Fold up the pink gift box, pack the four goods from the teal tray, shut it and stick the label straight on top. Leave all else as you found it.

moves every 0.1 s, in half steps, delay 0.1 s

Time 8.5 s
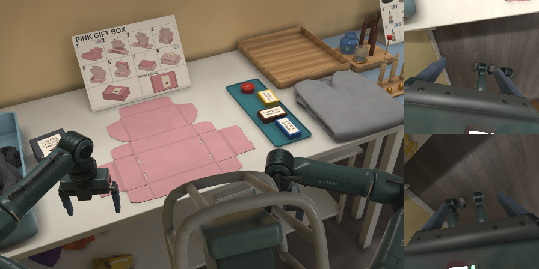C539 R539729442500600500600500503110e611683420 L424713446500600500600500504110e386671383

hold
B503498504
B512493513
B524485526
B536478539
B544474548
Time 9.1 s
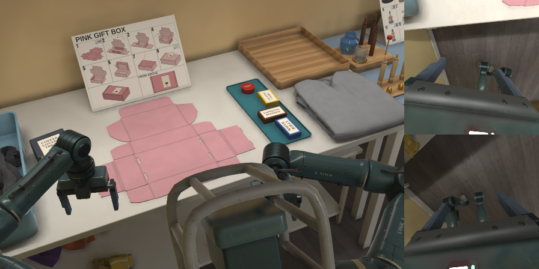C539 R537729453500600501599500510110e610683435 L422713449500600500599500511110e388671383

B551471555
B554469558
B554469558
B549471554
B542475547
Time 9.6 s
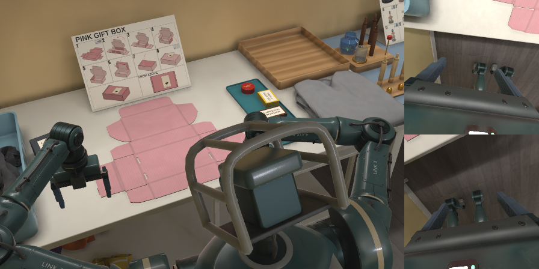C539 R527730484500600500595500530110e602683482 L415713457500600500595500531110e395671386

B532481536
B522487524
B509495510
hold
hold
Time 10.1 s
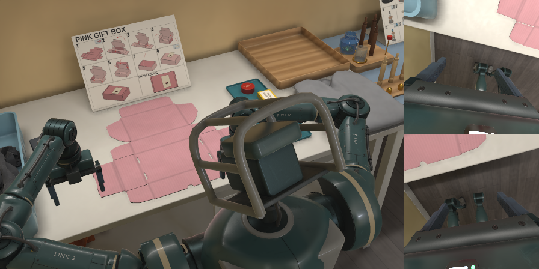C539 R521730495500600500593500537110e596683499 L412713460500600500593500538110e398671387

hold
hold
hold
hold
R500512500497506508460 L513508520504500501480
R500524500495512516460 L528518542509500505500
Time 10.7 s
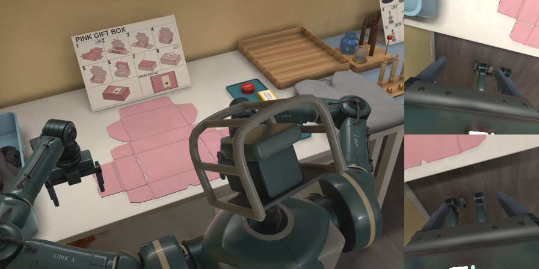C539 R521730495500600500593500537110e597684499 L412713460500600501593500538109e398671387

R502538501494520524460 L544526564515500507500
R500544500494524528460 L551530578517500508500
R500546500492524529460 L555536583520500507500
R498544506492524529460 L556536584520500507500e518492562
R497530530492524529460 L556534584521500509500e523492566
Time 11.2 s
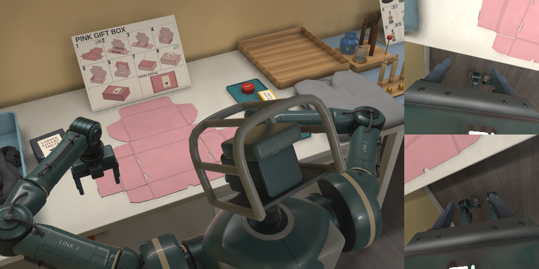C539 R521740495476597497595524518068e611693494 L424721478494599515592500538090e401669402

R494516561491524531460 L557534587521500509500e527496569
R492500589492524529460 L555534586520500507500e529502568
R489490605492522529460 L554534584520500507500e533504568
R489486613492522529464 L555534586521500509500
R489486613492524529500 L556534584521500509500
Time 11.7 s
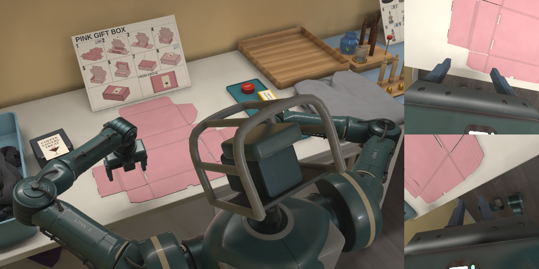C539 R520742516450587498587550496023e617698490 L440730501487594532592500538090e410670421

R488486614492524529500 L555534583521500509500
R488486614492524529500 L554534584521500509500
R488486614492524529500 L554536584521500509500e557520567
R488486614491524531500 L555534583520500507500e561520562
R488486614491524531500 L545526570518502506500e555522553
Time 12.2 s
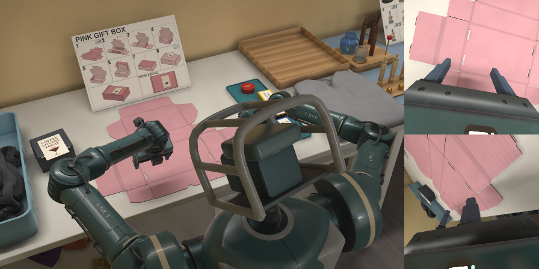C539 R517739546429571506567569474000e611704493 L455740523480586548592500538090e425675439

R488486614492524529500 L532522553514500505500
R488484614495524529500 L517510531508500503500
R487486611494524528500
R488488597493520525500
R487490573495516519500 L498500499
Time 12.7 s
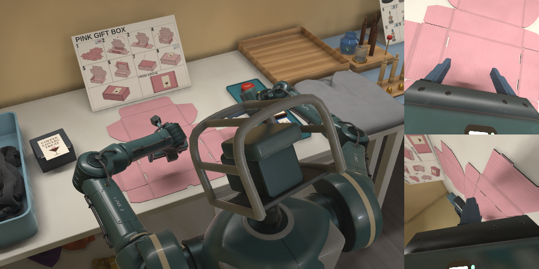C539 R515735578415549519538582456000e591708498 L461743532478581554592500538090e430678444

R491494541
R495498514500502503500
hold
hold
hold
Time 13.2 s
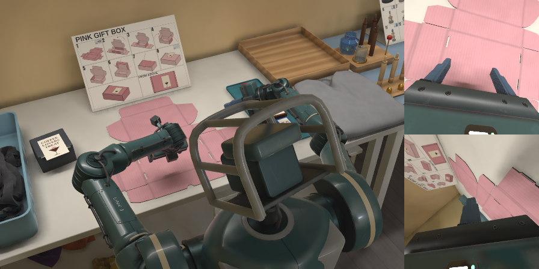C539 R514735584414546522532583455000e584707500 L461743532478581554592500538090e430678444

hold
hold
R500500497
hold
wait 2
L499512502
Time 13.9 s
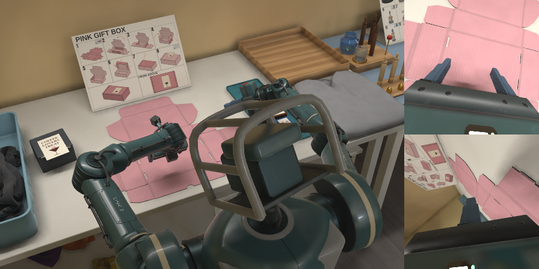C539 R514735583414546522532583455000e585707499 L461743532478581554592500538090e430678444

R500498500 L500526503
L500542503
L500548503
L502544501
L502534501e506512505
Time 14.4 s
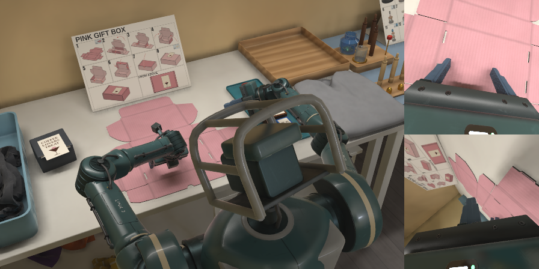C539 R514734583414546522532583455000e585707500 L461753533478581554592500538090e431684446

L502522501
L500522500
L500524500
hold
hold
L502520494
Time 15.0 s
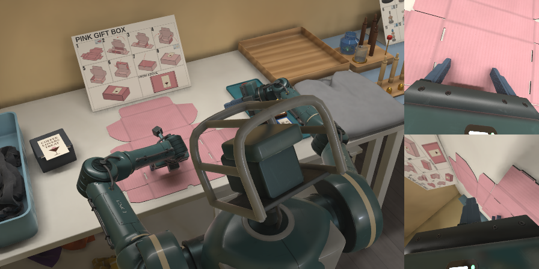C539 R514734583414546522532583455000e585707499 L461753533477580555592500538090e432684446

L507518485
R499502502 L515516464
L523516444
L527516435
L528516431e486492489
